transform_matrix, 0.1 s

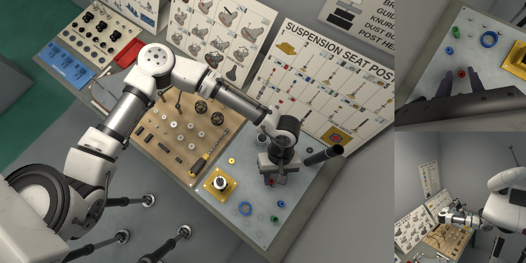R 580 -340 60, -36 -31 -88, -64 76 -1, 35. Base. Camera 423 -233 790, 19 26 -95, 60 -80 -9
matrix: -0.677 -0.644 -0.355 0.580 -0.567 0.765 -0.306 -0.340 0.469 -0.006 -0.883 0.060; gripper: 0.035
base: 0.000 0.000 0.000

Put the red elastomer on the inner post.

matrix: -0.677 -0.646 -0.352 0.580 -0.567 0.763 -0.309 -0.342 0.469 -0.010 -0.883 0.057
